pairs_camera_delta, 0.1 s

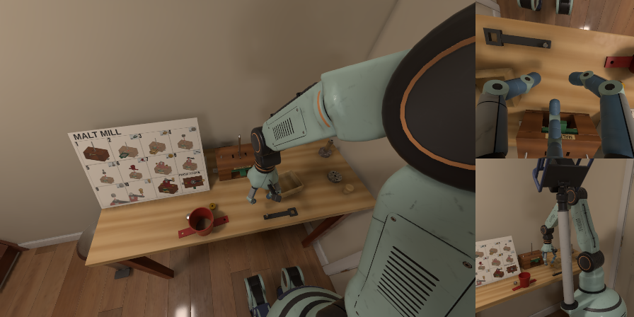R 77 125 619, -1 69 73, -98 -15 14, 47, tips 0 -31 147, 27 16 147, -27 16 147. Base. Camera 1458, 0 -63 -77

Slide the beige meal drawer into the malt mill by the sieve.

position x=+11 y=-6 z=+7 rotation rx=+0.0 ry=+14.1 rz=+15.6 grip=+1 thumb thumb_x=+0 thumb_y=+0 thumb_z=+0 index index_x=+0 index_y=+0 index_z=+0 middle middle_x=+0 middle_y=+0 middle_z=+0 | base forward=+0 left=+0 turn_left=+0.0
